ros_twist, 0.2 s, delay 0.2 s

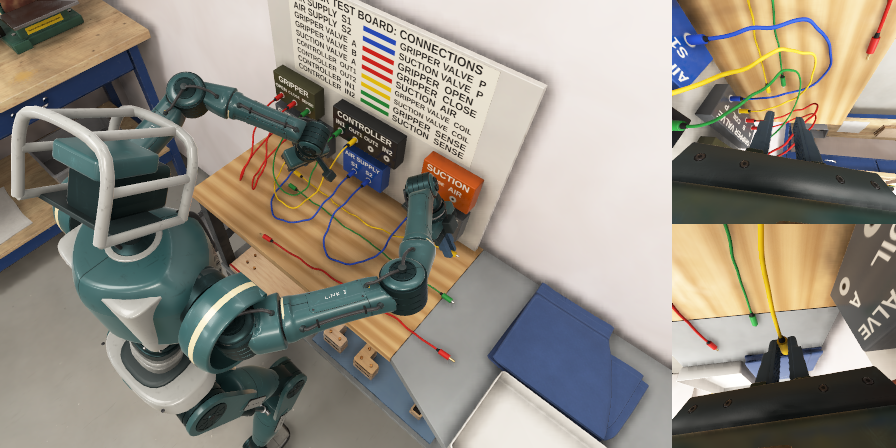R 583 -380 119, 8 -49 -87, 99 16 0, 12. L 507 69 189, 16 48 -86, -95 32 0, 28. Base. Camera -83 -589 1105, 44 39 -81, 65 -76 -1

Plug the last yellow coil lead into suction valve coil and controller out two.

right_twist: {linear: {x: 0.000, y: 0.000, z: 0.000}, angular: {x: 0.00, y: 0.00, z: 0.00}}
right_gripper: {position: 0.000}
left_twist: {linear: {x: -0.001, y: -0.003, z: -0.001}, angular: {x: 0.00, y: 0.00, z: 0.00}}
left_gripper: {position: 0.028}
cmd_vel: {linear: {x: 0.000, y: -0.048}, angular: {z: 0.00}}
